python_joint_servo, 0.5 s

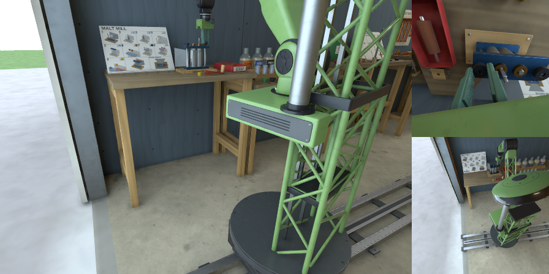R joints 17 37 92 0 51 158, 863 -245 967, 0 0 -100, -10 100 0, 27. Torso joints 560. Base. Camera -367 773 1018, 70 -59 -40, -64 -77 1
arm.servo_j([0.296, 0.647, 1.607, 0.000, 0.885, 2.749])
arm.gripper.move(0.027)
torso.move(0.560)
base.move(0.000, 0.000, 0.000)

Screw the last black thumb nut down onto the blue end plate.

arm.servo_j([0.296, 0.647, 1.607, 0.000, 0.885, 2.882])
arm.gripper.move(0.037)
